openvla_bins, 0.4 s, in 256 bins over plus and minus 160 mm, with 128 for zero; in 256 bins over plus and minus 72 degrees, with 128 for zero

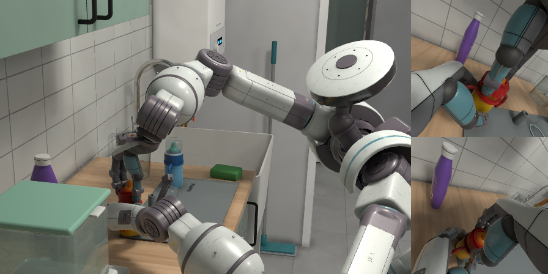R -198 141 1530, -1 96 29, -59 -24 77, 49, tips 21 22 153, 34 91 154, 9 92 154. L -200 216 1548, 3 25 97, 100 2 -4, 50, tips 21 -22 153, 29 -92 155, 6 -93 155. Base. Camera 712, 2 -96 -29

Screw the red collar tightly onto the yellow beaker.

128 129 129 126 204 151 73 128 128 128 128 128 128 128 128 128 128 128 128 128 128 128 77 128 128 128 128 128 128 128 128 128 128 128 128
